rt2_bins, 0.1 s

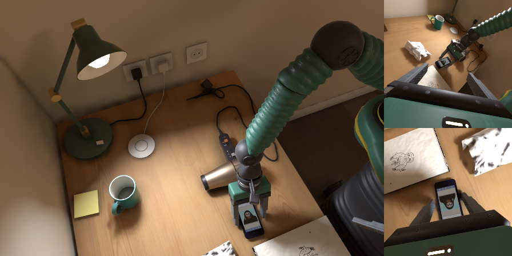R 493 -166 16, 6 41 -91, 99 -15 0, 76. L 409 15 280, 31 -67 -67, -79 -57 21, 110. Base. Camera 733 -33 908, -20 -48 -86, -92 40 -1

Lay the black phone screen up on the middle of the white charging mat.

0 128 128 128 128 128 128 135 128 128 128 128 128 128 0 128 128 128
